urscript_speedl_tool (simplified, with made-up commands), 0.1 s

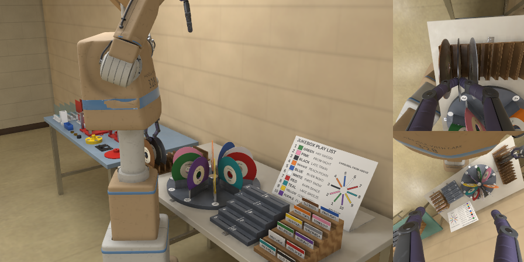R -25 90 1527, 14 99 1, -2 0 100, 126, tips 0 -74 146, 0 74 147. L -246 694 2007, -4 100 -3, 81 5 59, 0, tips 0 7 145, 0 -5 146. Base. Camera 880, 0 31 95, 100 1 0

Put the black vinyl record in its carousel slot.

right: speedl(in_tool([0.000, 0.000, 0.000, 0.00, 0.00, 0.00]), a=5)
right: rq_move(0)
right: set_thumb([0.000, 0.000, 0.000])
right: set_index([0.000, 0.000, 0.000])
left: speedl(in_tool([0.000, -0.007, -0.160, 0.00, 0.00, 0.00]), a=5)
left: rq_move(255)
left: set_thumb([0.000, 0.000, 0.000])
left: set_index([0.000, 0.000, 0.000])
set_base([0.000, 0.000, 0.00])
